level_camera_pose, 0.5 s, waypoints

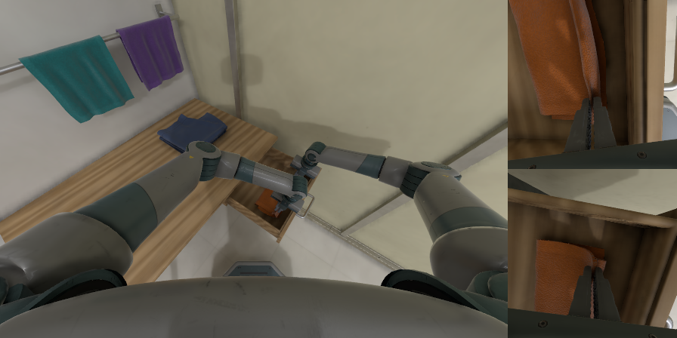R 221 787 483, -14 99 9, 84 17 -52, 5. L 119 789 318, -14 99 9, 84 16 -52, 6. Base. Head 0 54. Camera 1484, 0 82 58, 100 0 0
R555697371486599509584517448005 L530697330486599509584516448006 B500500500 E500500

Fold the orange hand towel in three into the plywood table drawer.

R556697370487599509584516448000 L530697329487599508584515448007
